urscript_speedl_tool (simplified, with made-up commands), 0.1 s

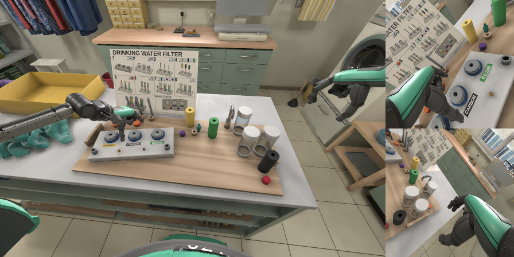R 380 271 328, -1 100 2, -39 -2 92, 68, tips 15 5 124, 24 89 125, 6 89 125, -10 40 66, -22 39 60. L -254 455 416, 1 100 0, -45 0 -89, 71, tips 15 11 123, 16 -105 124, 6 -44 76, -10 -40 66, -22 -39 59. Base. Head 7 45. Camera 1392, 0 74 68, 100 1 0

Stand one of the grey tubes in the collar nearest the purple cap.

right: speedl(in_tool([0.000, 0.000, 0.000, 0.00, 0.00, 0.00]), a=5)
right: rq_move(73)
right: set_thumb([0.000, 0.000, 0.000])
right: set_index([0.000, 0.000, 0.000])
right: set_middle([0.000, 0.000, 0.000])
right: set_ring([0.000, 0.000, 0.000])
right: set_little([0.000, 0.000, 0.000])
left: speedl(in_tool([-0.004, -0.021, -0.064, 0.00, 0.00, -0.09]), a=5)
left: rq_move(87)
left: set_thumb([-0.001, -0.064, 0.004])
left: set_index([-0.005, 0.040, 0.004])
left: set_middle([0.000, 0.000, 0.000])
left: set_ring([0.000, 0.000, 0.000])
left: set_little([0.000, 0.000, 0.000])
set_base([0.000, 0.000, 0.00])
set_head([0.00, 0.00])
